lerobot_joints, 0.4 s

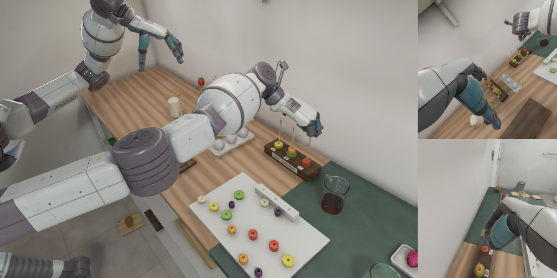R joints 130 7 -102 44 -121 82 -55, 1084 -82 194, 45 11 -89, 25 -97 0, 9, tips 23 38 153, 23 79 155, 9 56 78. L joints 114 50 -38 112 68 -112 45, 690 274 398, 0 0 -100, -100 0 0, 119, tips 22 14 152, 30 -130 154, 6 -130 154. Torso joints 364. Base. Camera 584 -700 756, 19 78 -60, 94 -32 -11
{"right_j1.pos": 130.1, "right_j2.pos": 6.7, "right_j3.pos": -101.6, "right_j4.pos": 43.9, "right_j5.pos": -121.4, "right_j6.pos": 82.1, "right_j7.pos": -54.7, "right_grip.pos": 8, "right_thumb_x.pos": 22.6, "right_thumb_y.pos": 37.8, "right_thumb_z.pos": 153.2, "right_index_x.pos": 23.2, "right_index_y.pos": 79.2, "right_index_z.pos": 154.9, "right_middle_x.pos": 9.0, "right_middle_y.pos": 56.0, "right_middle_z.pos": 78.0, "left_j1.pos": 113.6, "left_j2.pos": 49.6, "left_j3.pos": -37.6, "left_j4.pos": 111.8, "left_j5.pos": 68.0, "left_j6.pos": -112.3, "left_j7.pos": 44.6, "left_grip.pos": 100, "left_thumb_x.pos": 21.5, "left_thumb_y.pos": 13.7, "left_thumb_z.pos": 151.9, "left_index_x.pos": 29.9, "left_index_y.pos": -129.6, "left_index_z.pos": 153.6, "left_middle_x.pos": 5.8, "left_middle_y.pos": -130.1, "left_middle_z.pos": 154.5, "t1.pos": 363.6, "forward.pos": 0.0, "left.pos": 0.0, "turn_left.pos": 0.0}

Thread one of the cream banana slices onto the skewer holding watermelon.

{"right_j1.pos": 129.4, "right_j2.pos": 6.5, "right_j3.pos": -102.0, "right_j4.pos": 43.6, "right_j5.pos": -121.9, "right_j6.pos": 81.4, "right_j7.pos": -54.0, "right_grip.pos": 0, "right_thumb_x.pos": 24.6, "right_thumb_y.pos": 48.8, "right_thumb_z.pos": 150.3, "right_index_x.pos": 25.2, "right_index_y.pos": 69.0, "right_index_z.pos": 151.8, "right_middle_x.pos": 9.0, "right_middle_y.pos": 56.1, "right_middle_z.pos": 78.6, "left_j1.pos": 113.5, "left_j2.pos": 49.6, "left_j3.pos": -37.6, "left_j4.pos": 111.7, "left_j5.pos": 68.0, "left_j6.pos": -112.2, "left_j7.pos": 44.6, "left_grip.pos": 100, "left_thumb_x.pos": 21.5, "left_thumb_y.pos": 13.7, "left_thumb_z.pos": 151.9, "left_index_x.pos": 29.9, "left_index_y.pos": -129.6, "left_index_z.pos": 153.6, "left_middle_x.pos": 5.8, "left_middle_y.pos": -130.1, "left_middle_z.pos": 154.5, "t1.pos": 363.6, "forward.pos": 0.1, "left.pos": 0.0, "turn_left.pos": 0.0}
